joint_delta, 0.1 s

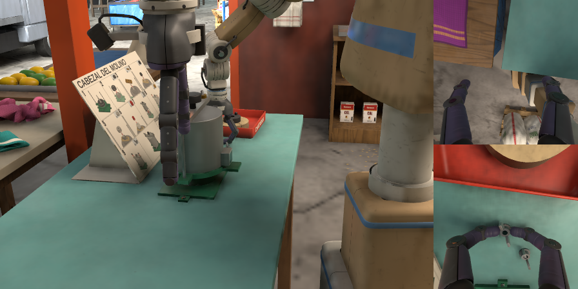R joints 68 45 -123 47 -41 17 -64, 375 -523 -1, 0 0 -100, -98 19 0, 15, tips 0 -17 130, 0 15 131. L joints 121 44 -115 101 -83 21 -126, 392 339 329, 0 0 -100, 0 -100 0, 126, tips 0 75 146, 0 -74 147. Torso joints 602. Base. Camera 327 846 522, 4 -93 -36, -100 -3 -3

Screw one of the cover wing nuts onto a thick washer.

R498498499497500502500485t500504498i500495497 B500500500
